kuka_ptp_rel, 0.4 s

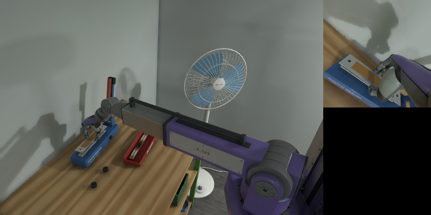R joints 32 86 185 13 -49 -19, 746 -368 89, 2 2 -100, 95 -31 1, 34, tips 15 20 122, 24 69 123, 7 69 123, -8 29 64, -17 31 56. Torso joints 646. Base. Camera 385 493 860, 3 -83 -56, -100 -6 4

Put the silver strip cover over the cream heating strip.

PTP_REL {A1 0.03, A2 -0.44, A3 1.1, A4 0.11, A5 0.42, A6 -0.17}
GRIP(19.5)
